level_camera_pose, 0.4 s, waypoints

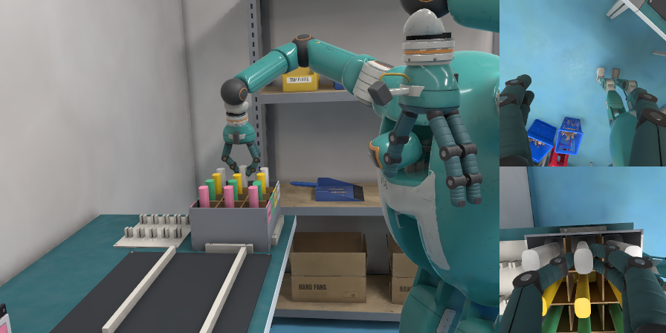R -38 346 1458, 4 97 25, 99 0 -17, 16, tips 0 -17 145, 12 17 146, -12 17 146. L 217 181 655, 0 100 0, -34 0 94, 126, tips 0 75 145, 12 -74 147, -12 -74 147. Base. Camera 497, -1 23 97, 100 5 0
R490587614504597525599500483016t500500500i500500500m500500500 L554545414500600500466500594126t500500500i500500500m500500500 B500500500

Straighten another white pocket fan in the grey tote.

R490587614506597525598498482002t500511495i500491497m500490496
